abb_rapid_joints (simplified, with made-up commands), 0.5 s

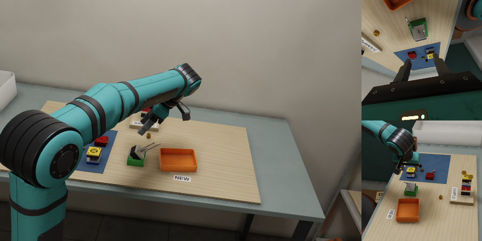R joints 15 2 99 27 95 -119, 626 -49 986, -11 50 -86, -98 -22 0, 56. Camera -322 -348 1652, 83 15 -53, 26 -96 13
MoveAbsJ [15.3,1.6,98.7,27.2,94.7,-119.4], v10, fine, tool0;
g_MoveTo 56.3;

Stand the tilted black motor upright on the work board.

MoveAbsJ [19.6,5.1,102.7,31.0,93.8,-126.2], v150, fine, tool0;
